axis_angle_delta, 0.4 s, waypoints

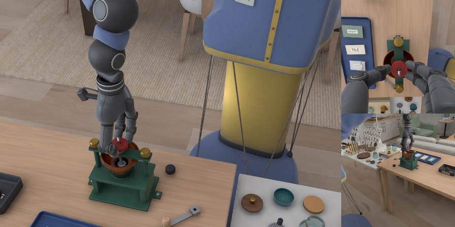R 742 -188 189, 0 0 -100, -100 -9 0, 33, tips 0 -28 176, 15 28 178, -15 28 177. Camera 1332 227 925, -68 -31 -67, -41 91 0

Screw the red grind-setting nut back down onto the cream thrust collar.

position: 0.0 -0.1 0.0; rotation: 0.00 0.00 -1.00 45.2; gripper: 1.8; thumb: 0.0 1.3 -0.5; index: 0.0 -1.1 -0.3; middle: 0.0 -1.0 -0.3
